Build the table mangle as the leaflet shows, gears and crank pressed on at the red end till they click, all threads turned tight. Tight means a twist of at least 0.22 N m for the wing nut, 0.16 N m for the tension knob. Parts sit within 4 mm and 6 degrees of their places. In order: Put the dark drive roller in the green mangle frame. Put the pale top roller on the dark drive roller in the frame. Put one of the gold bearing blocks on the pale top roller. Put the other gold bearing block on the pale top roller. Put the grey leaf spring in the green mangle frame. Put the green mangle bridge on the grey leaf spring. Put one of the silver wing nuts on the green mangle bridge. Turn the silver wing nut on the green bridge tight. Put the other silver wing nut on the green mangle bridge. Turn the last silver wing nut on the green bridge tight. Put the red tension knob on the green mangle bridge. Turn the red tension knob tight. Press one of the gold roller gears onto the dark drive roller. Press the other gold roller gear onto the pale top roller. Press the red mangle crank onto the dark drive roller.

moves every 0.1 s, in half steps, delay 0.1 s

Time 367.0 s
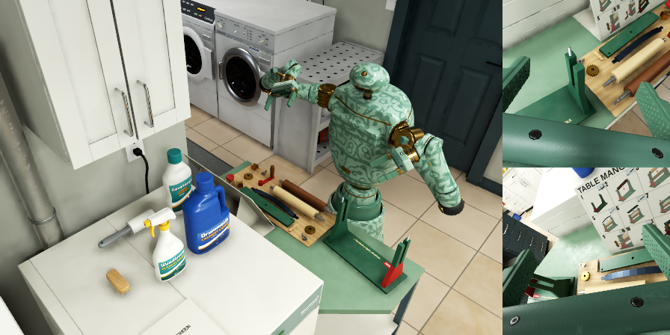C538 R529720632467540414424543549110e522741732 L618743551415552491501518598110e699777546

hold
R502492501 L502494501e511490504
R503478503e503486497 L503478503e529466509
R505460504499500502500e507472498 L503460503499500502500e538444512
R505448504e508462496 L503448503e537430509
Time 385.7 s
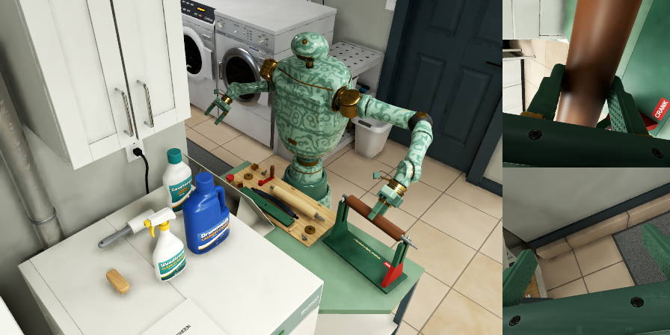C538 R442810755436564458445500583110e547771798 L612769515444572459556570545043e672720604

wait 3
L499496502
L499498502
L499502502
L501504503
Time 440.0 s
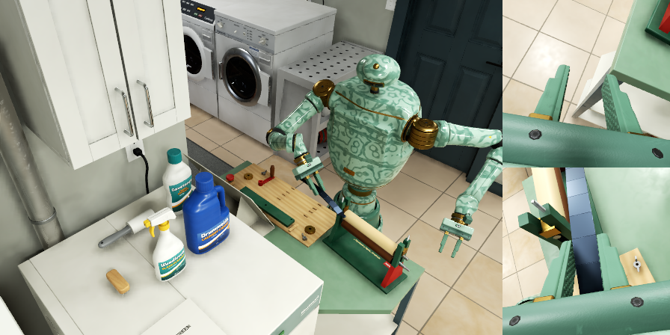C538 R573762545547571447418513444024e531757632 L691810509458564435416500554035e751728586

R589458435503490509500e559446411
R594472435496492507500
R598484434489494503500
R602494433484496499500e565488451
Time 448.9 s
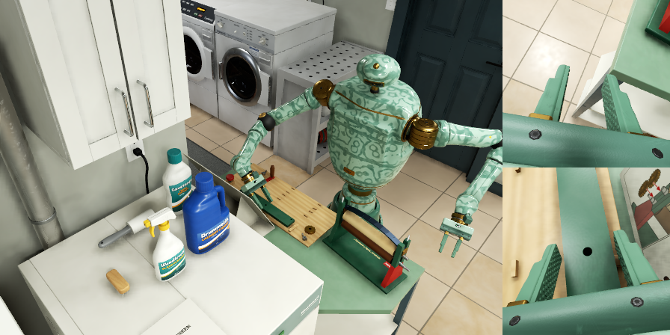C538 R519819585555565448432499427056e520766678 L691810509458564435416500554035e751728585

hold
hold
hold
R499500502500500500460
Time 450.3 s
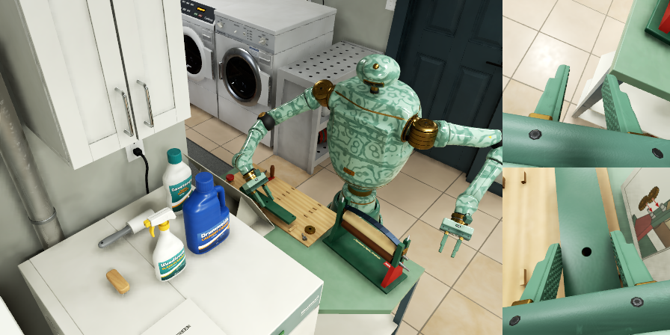C538 R523811583554566448431499427050e519764679 L691810509458564435416500554035e751728586

R573428441503502499500
R581428433503504499500
R581426429502504501500
R578424426504504501500
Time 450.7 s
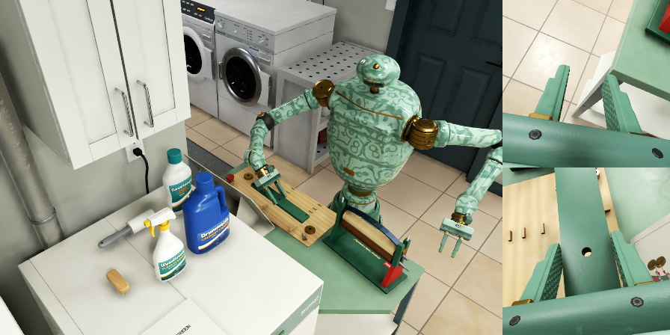C538 R536799572552568448430500429050e518763673 L691810509458564435416500554035e751728586

R576424425504504499500
R574422423504504501500
R574422423504504501500
R576424423502504501500
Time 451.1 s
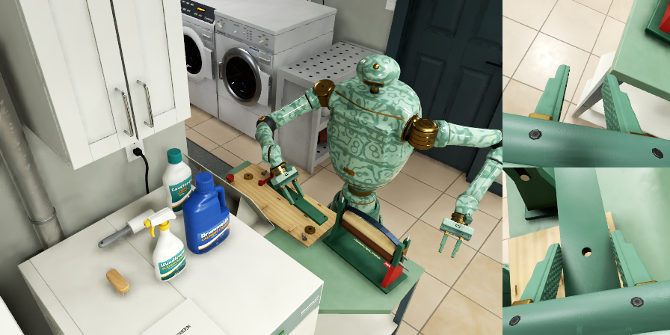C538 R554782554549571449427502432050e519756651 L691810509458564435416500554035e751728586

R576426423497504501500
R578428424493502502500e540472412
R581428422491500501500
R584434424491500501500
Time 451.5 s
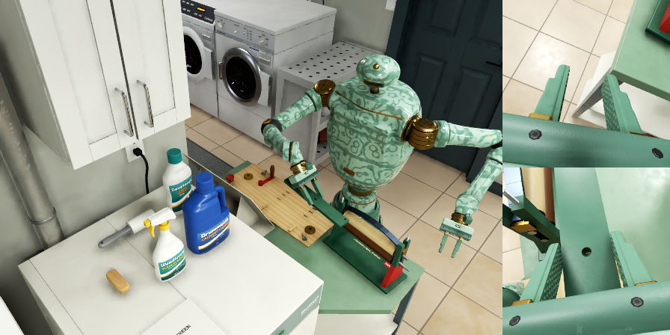C538 R570768538547571447425500434050e527749632 L691810509458564435416500554035e751728585

R589440429490500499500
R597450438490502497500
R606462447491504495500
R612478457492504493500
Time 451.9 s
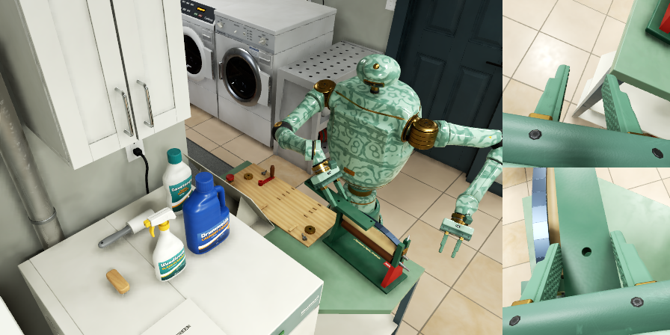C538 R586758525547568444425497434050e536744620 L691810509458564435416500554035e751728585

R611490465494504492500
R598502474497504491500
R577510482496502492500e553524479
R547516490495502494500e535526490
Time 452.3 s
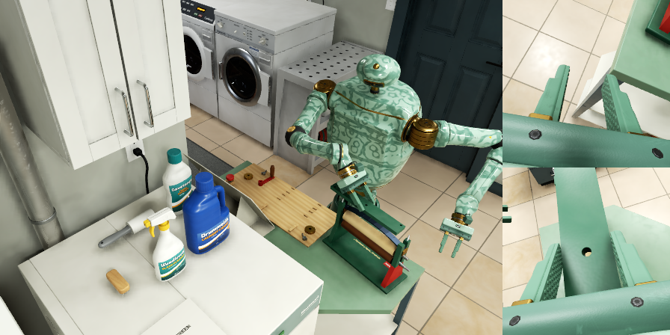C538 R611756516548563440422499437050e552745610 L691810509458564436416500554035e751728585

R522518496
R506514502
hold
hold
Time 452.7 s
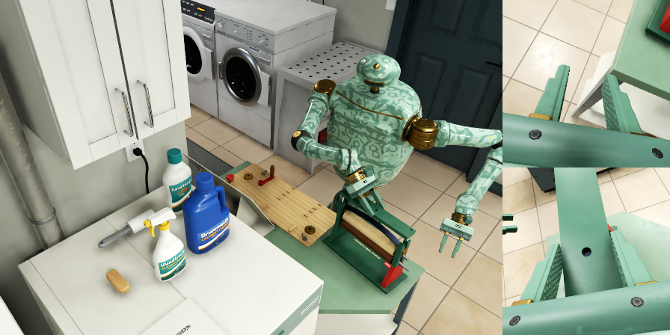C538 R616759515549562438422499438050e554747610 L691810509458564436416500554035e751728585

hold
hold
R499500502
R500502500
R500506500500500500500
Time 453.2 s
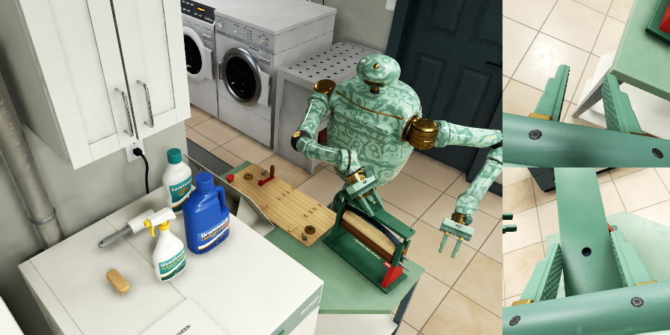C538 R616760515549562438422499438050e555748610 L691810509458564436416500554035e751728586

R499506502
R499508504
R499506502
R499506502500500500500
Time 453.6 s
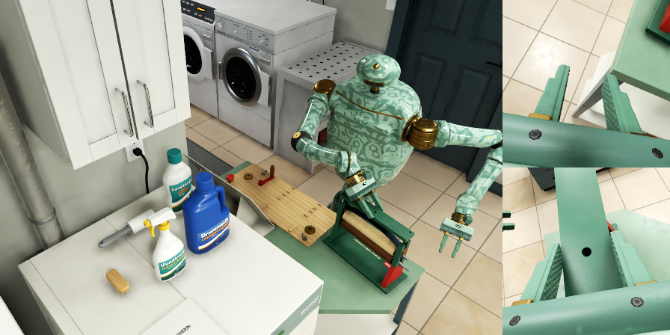C538 R616762515549562439422499438050e555749610 L691810509458564436416500554035e751728586

R499506502
R499504502
R499502502
hold
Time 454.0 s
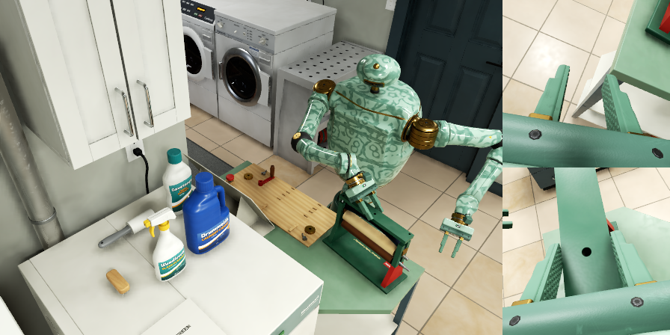C538 R616764515548562439422499438050e555750610 L691810509458564436416500554035e751728586

hold
hold
R499502502
R501510503
R501516503
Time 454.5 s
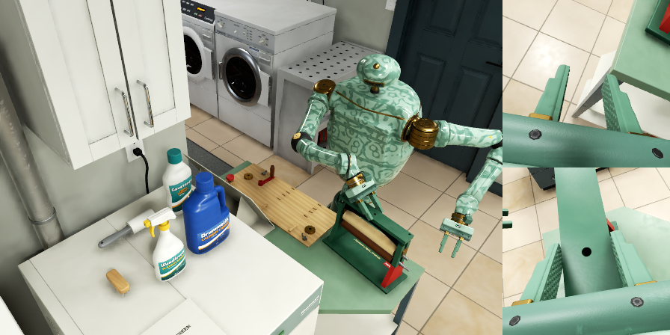C538 R616765515549562439422499438050e555750610 L691810509458564436416500554035e751728586

R501518503
R499512502
R499504502
hold
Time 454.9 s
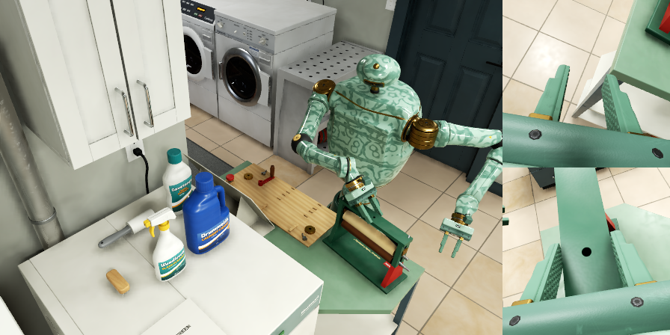C538 R616768515549562438422499437050e555752611 L691810509458564435416500554035e751728586

R499502502
hold
hold
R499496502500500500500
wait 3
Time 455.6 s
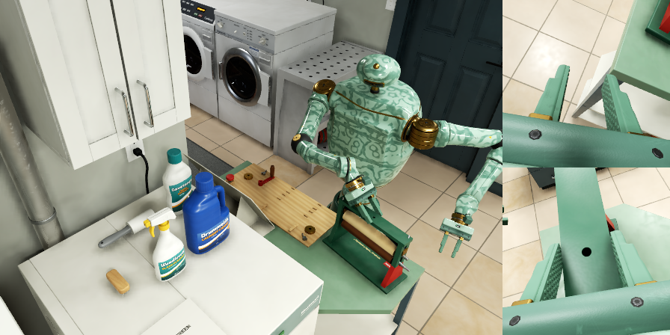C538 R616768515548562438422499438050e555752611 L691810509458564436416500554035e751728585

R502498501500500500512
hold
hold
hold
R497498503 L497500501502502501517
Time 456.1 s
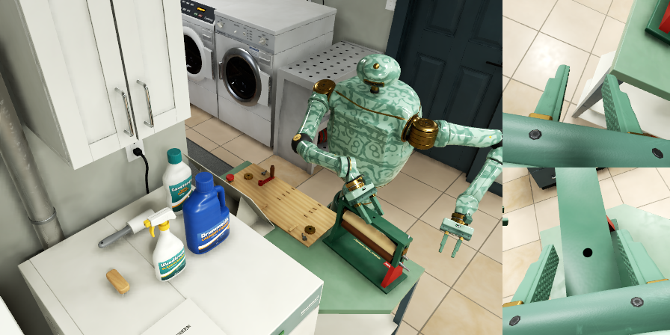C538 R616768515548562438422499437062e555752611 L691810509458564435416500554035e751728586

R494490506 L491500508505504506500
R490478514501500498500 L483500516509510511500
R480466525501500496500 L471502527518516516500
R465460539502502492500 L457504537525522520500
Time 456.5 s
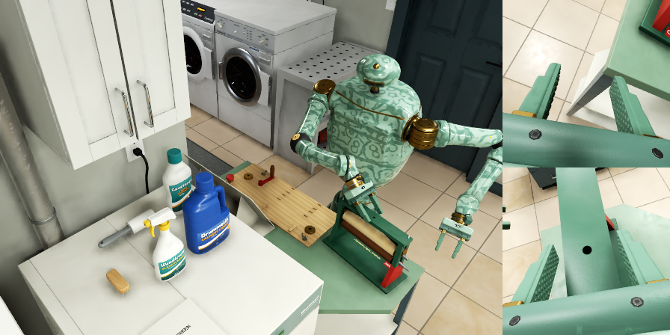C538 R615766516549562438422499438062e554751611 L689810510453564439418494557052e751727585

R447462557504502487500 L448504545532526525500
R432468571506502481500 L447504550538528524500
R418480581508504475500 L445504554544530520500
R412490588508508473500 L447504555546530514500
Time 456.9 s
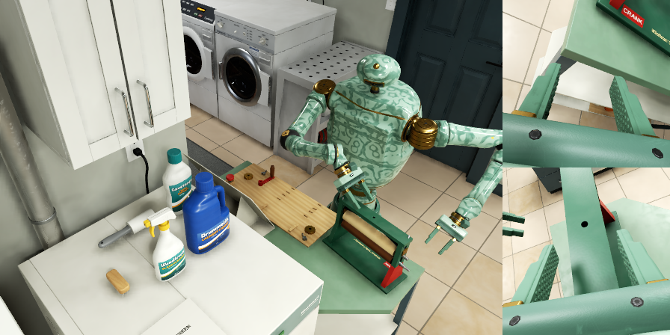C538 R603758529554558439421509439062e537754624 L678812520432566468434465566052e748721571

R409496591506510473500e439550603 L452502552550528509500
R408498593506514475500e449552610 L456500553551526503500
R410506594504518474500 L458496554552522500500
R413514592501522471500 L460494555552520493500
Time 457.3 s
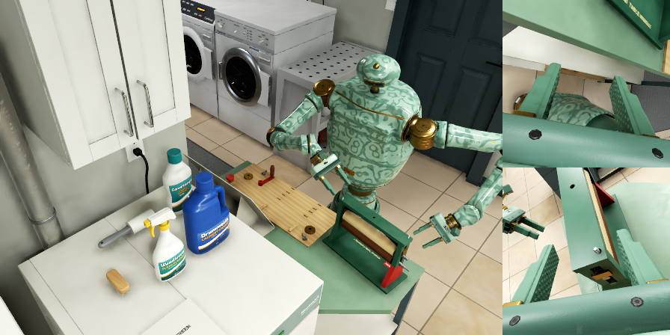C538 R586757546558551437420525446062e528762640 L669812530426567501448441562052e742716557

R417522593497526468500 L464492554552520487500
R418528594498528466500 L467492553550518480500
R420534595498530466500 L467492553546518474500
R420536595497534468500 L467492553542516467500
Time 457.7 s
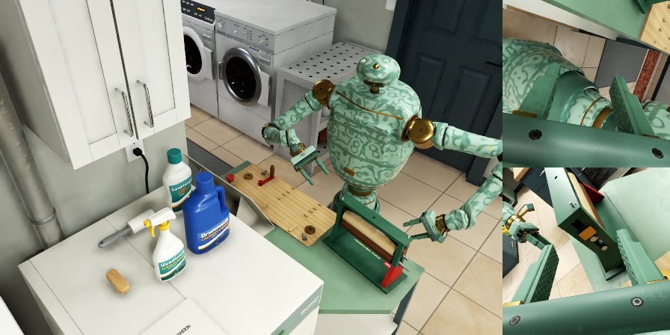C538 R568761565556538426418542460062e525773669 L661811541434566536450425543052e734716544

R418538594498536472500 L469492553538516459500
R416538595500536473500e550504643 L466494556531514455500
R416538595503536476500e555492634 L460498561522512450500
R416540595505536478500 L456500566513508445500
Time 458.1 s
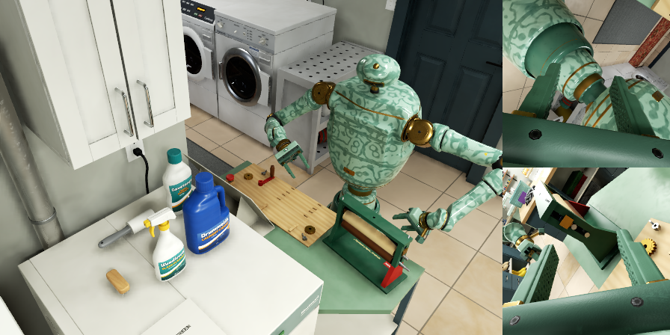C538 R549769587540526412423561483062e536777707 L653809554461568562431434529052e726727535

R418542596505536483500 L450504573503504444500
R421544601507536490500 L445508577494498444500
R428544605509534497500e572468593 L440508580487492446500e409590461
R437544610511532504500e580472581 L438508579480488450500
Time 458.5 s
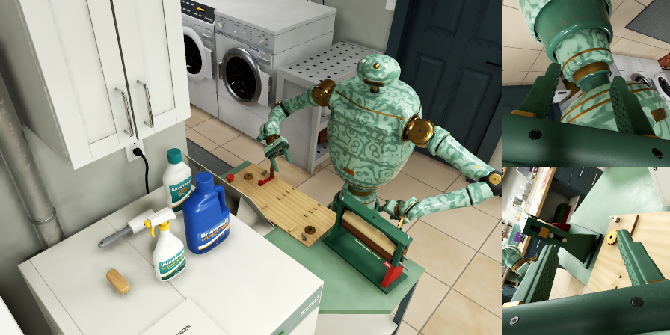C538 R533778607520527406428569504062e548770729 L642811569490576564411465529052e712745528

R444546614515530513500e587474571 L438510577472482456500
R446546619518526522500 L438510571466476462500
R449546623519524527500 L436506558461472471500
R451548623520524529500 L438502539458472479500
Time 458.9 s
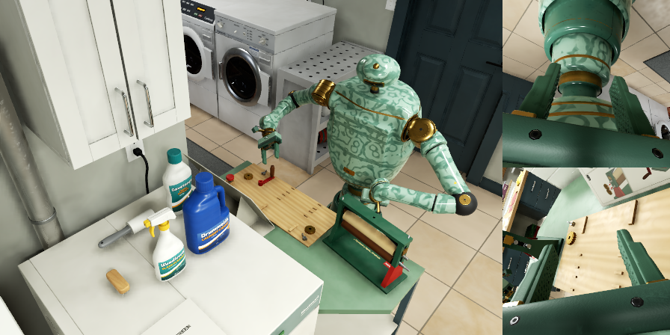C538 R521787631498537407424559526062e567765742 L629813585508588547402499519052e684761524

R451548625523524532500 L441496515454472486500
R453546626528526532500 L445490494450472493500
R458546629529532528500e593490512 L446486477450472499500
R464546631530538524500e602512494 L447484467450472505500e398454500
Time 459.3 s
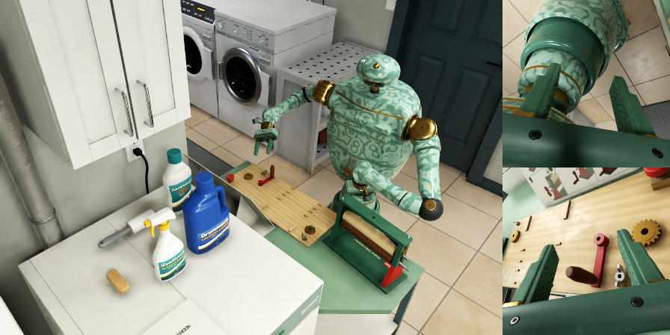C538 R511796656472549417420536548062e585761747 L617811587509598517401510496052e659762525

R469546635534542519500e600520483 L446482464453472510500e400434498
R474546632536542513500e580510485 L448480465456472514500e407426503
R477540621532538510500e564510484 L453482469462474515500e420430507
R481532601529532509500e549522476 L463486476470480516500e436440510
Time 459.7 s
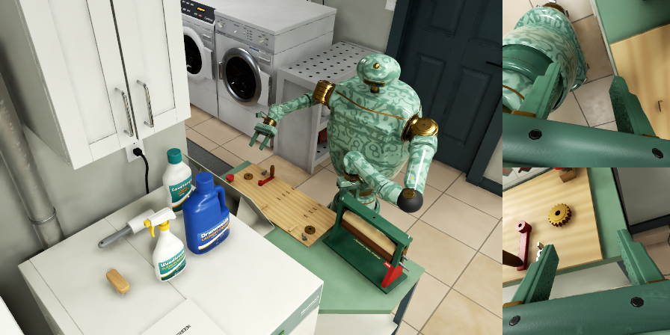C538 R505805682446560441434513574062e602764744 L606808580501599486403498474052e640748526

R488524574521522507500e534522479 L474490482479486512500e457456510
R494514546514514502500 L485492489487490507500e472472508
R499508523
hold
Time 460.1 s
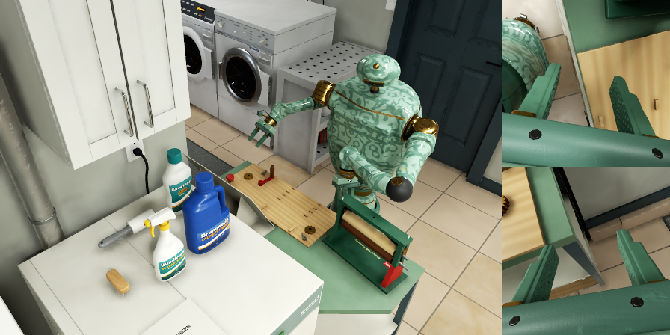C538 R503809694437564456444501583062e606766741 L601806577496596473407487466052e634742527

R501500503502502501500
hold
hold
hold
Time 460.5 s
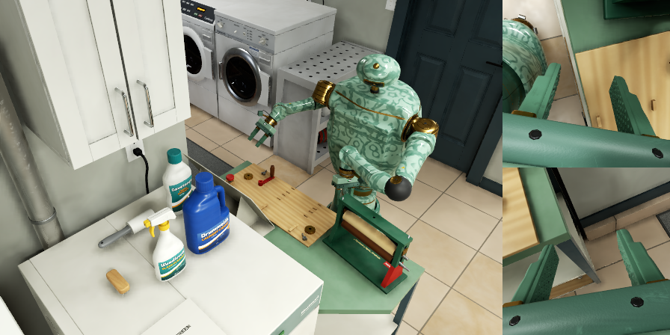C538 R503810696436565458445500584062e606766741 L601806577496596473407487466052e633742527

R500500500
hold
R500500500
R498502499
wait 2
R502498501
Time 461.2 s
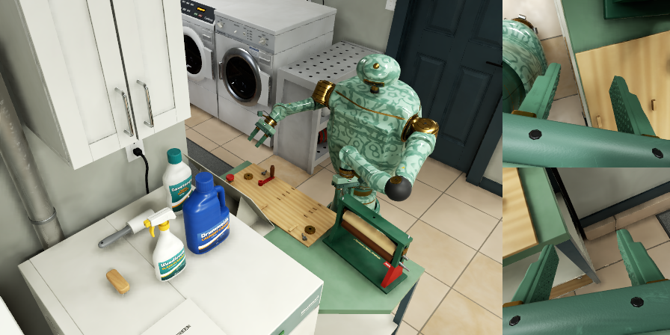C538 R503810695436565458445500584062e606767741 L601806577496596473407487466052e633742527

hold
B500497500
B500490500
B500481500
B500473500
B500466500
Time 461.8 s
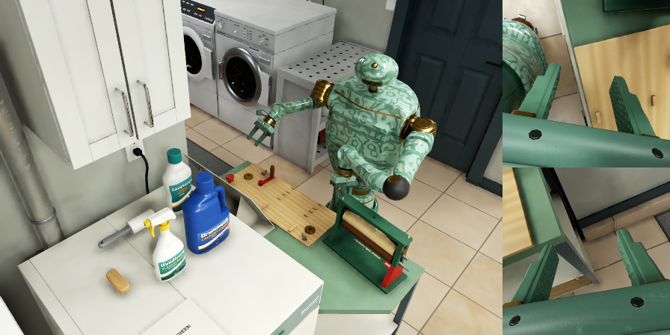C538 R500810698436565458445500584062e603767744 L598806579496596473407487466052e630742530

B500460501
B500455501
B500451501
B500448500
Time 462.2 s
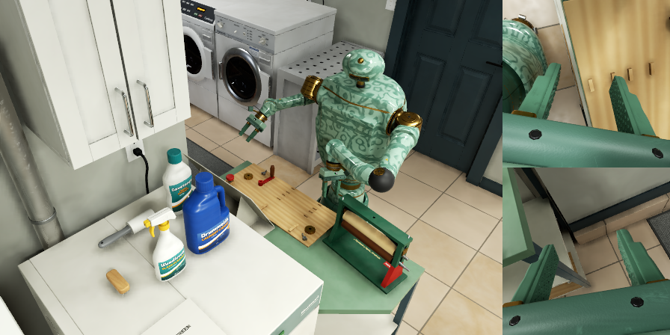C538 R487810711436565458445500584062e588767759 L585806592496596473407487466052e616742545

B500448500
B500449500
B500452501
B500455501
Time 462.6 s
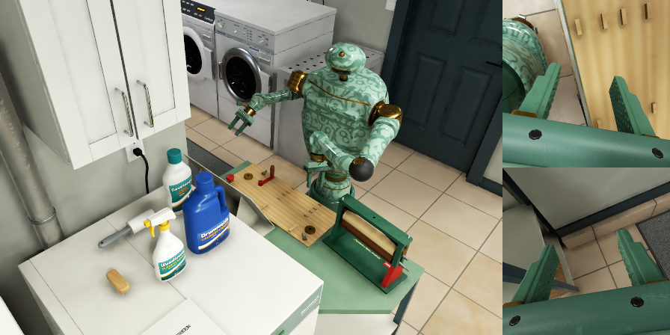C538 R473810724436565458445500584062e577767770 L571806606496596473407487466052e604742556

B500461500
B500468500
B500476500
B500484500
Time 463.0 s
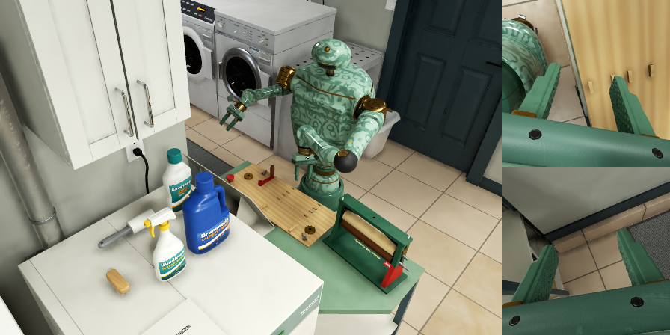C538 R461810736436565458445500583062e565767781 L560806617496596473407487466052e592742568

B500492500
hold
hold
hold
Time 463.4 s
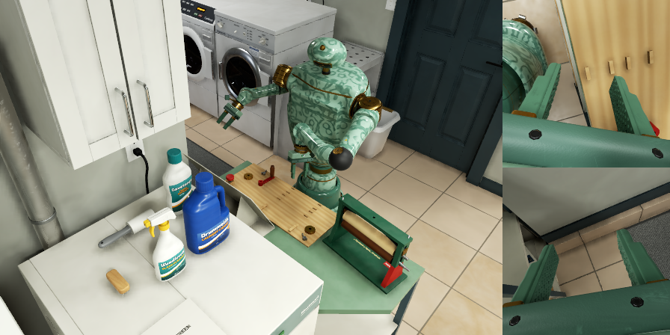C538 R458810739436565458445500583062e562767784 L557806620496596473407487466052e589742571

hold
L491492508502498501500e491488503
L481482515504494501500e479478508
L462470528508490500500e467482517
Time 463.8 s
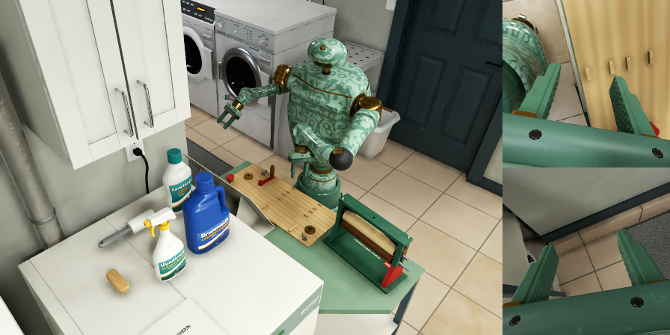C538 R458810738436565458445500583062e562766784 L556805621496596474407487465052e587740571

L444462539511486499500
L425460552515482500500
L413466563518478502500
L405486569518476502500
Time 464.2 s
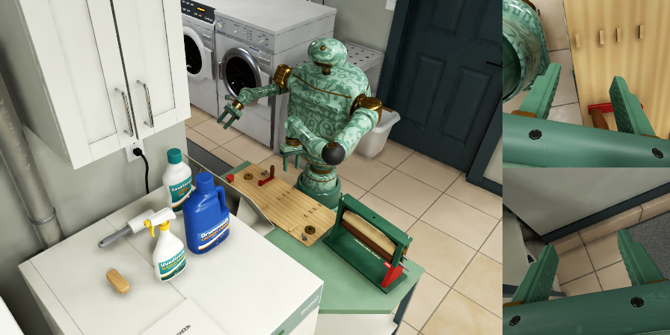C538 R458810738436565458445500583062e562767784 L543797630499598482412490454052e577739579

L403508568518474503500
L411530565518476503500
L422544555516480503500
L441550540511486504500
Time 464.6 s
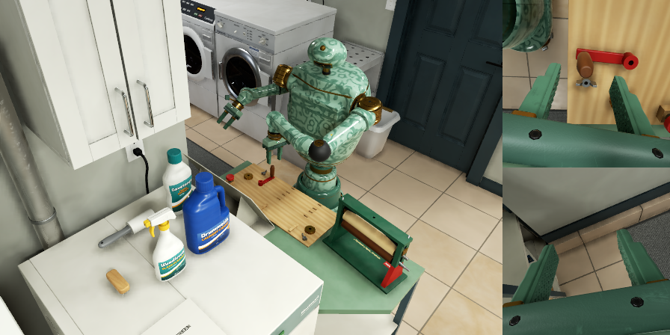C538 R458810738436565458445500584062e562767784 L524800644501600494422497438052e568747592

L459548529510490503500
L478538516
L492526506
L498514499
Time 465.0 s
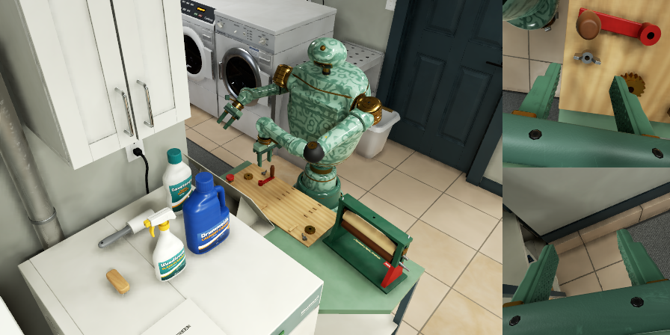C538 R458810738436565458445500583062e562767784 L516809649500600500426500433052e567753597

hold
hold
hold
L502506501
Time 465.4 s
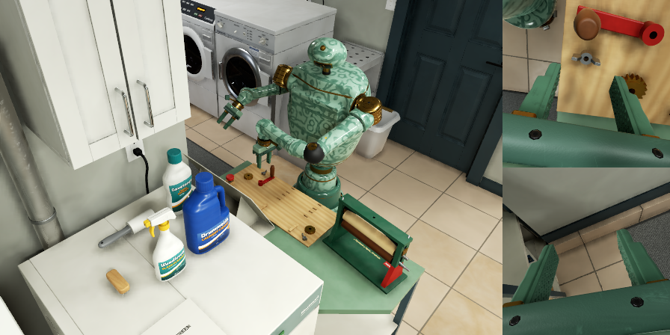C538 R458810738436565458445500583062e562767784 L516810649500600500426500433052e567754597

L502514501
L503524499
L503530499
L503536499
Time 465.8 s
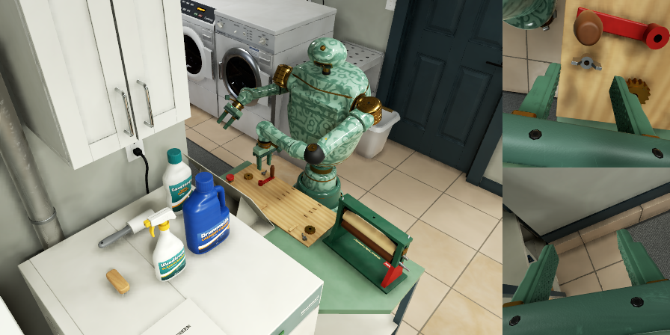C538 R458810738436565458445500583062e562767784 L517814649500600500426500433052e568756598

L500536500
L500532500
L502528501
L500520500501500503500
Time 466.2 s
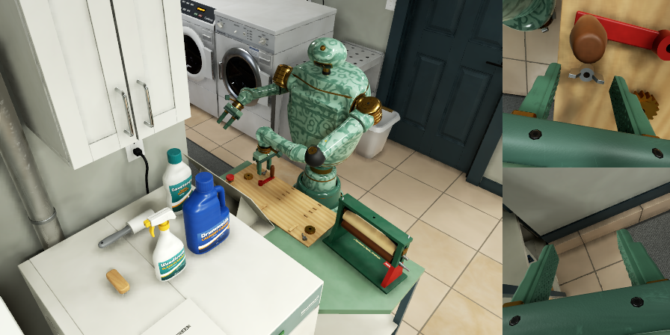C538 R458810738436565458445500583062e562767784 L517821649500600500425500433052e569760599

L500512500
L500506500
hold
hold
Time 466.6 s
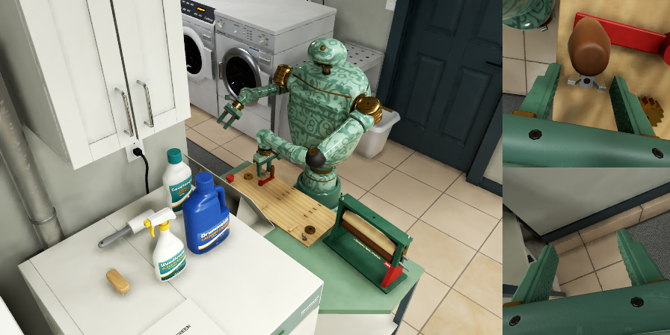C538 R458810738436565458445500583062e562767784 L517823649499600500426499433052e570761599

hold
L500498500500500500460
L500498500500500500460
L500498500500500500460
hold
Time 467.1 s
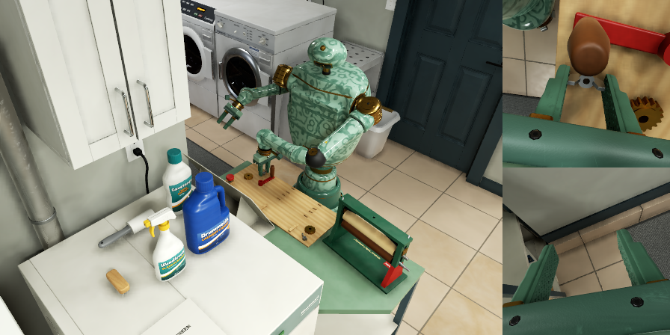C538 R458810738436565458445500583062e562767784 L517823649499600500426499433034e570761599

L500496500
L502488501
L499476496
L497460489499498502500
L491446476499496504500
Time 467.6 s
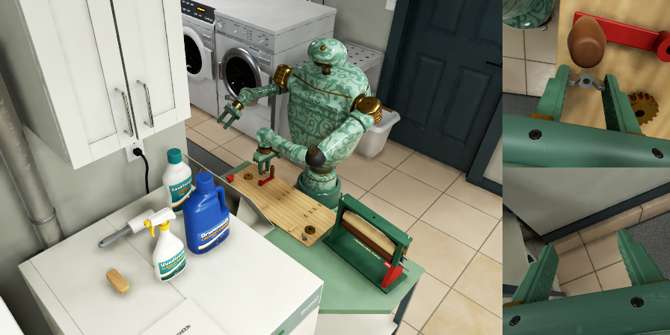C538 R458810738436565458445500583062e562767784 L516820648499600500426499433034e569760599

L484434457500494508500
L476428436500490513500
L469424417499488516500
L464422407498486518500
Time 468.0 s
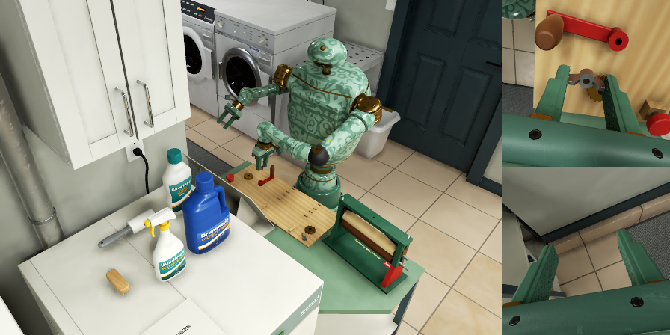C538 R458810738436565458445500583062e562767784 L512804635490599499431492428034e572751588

L461420402498486518500
L459420402498484518500
L459420402500484521500
L466424401500486521500
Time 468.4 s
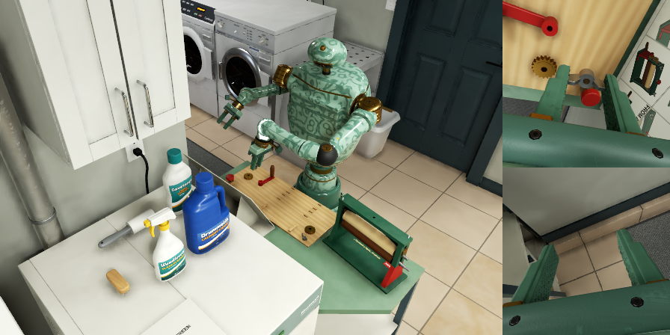C538 R458810738436565458445500583062e562767784 L503787615476597497441483421034e578742579

L478428401498486518500
L499436403498488514500
L521448404498490508500
L548462406495492503500
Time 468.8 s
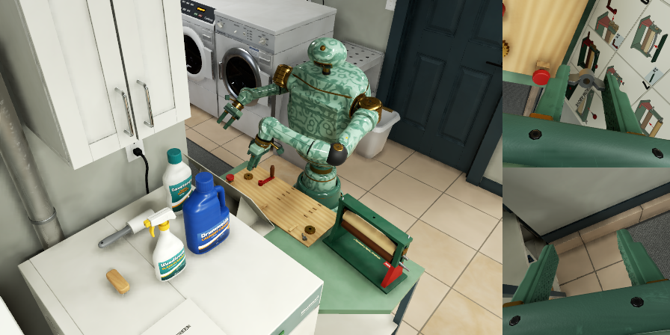C538 R458810738436565458445500583062e562767784 L502774595467594494450477417034e587737571

L571474405492492498500
L586480405494494494500
L592482407494494492500
L592482407494494492500
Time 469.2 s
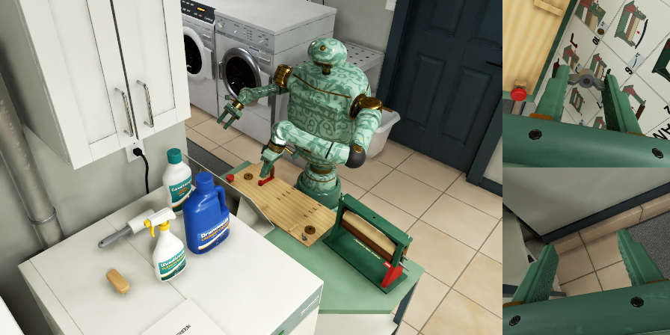C538 R458810738436565458445500583062e562767784 L516769577469594489453474416034e599734564

L592484407494494494500
L594484408494494494500
L595484410495492494500
L596484413497488497500
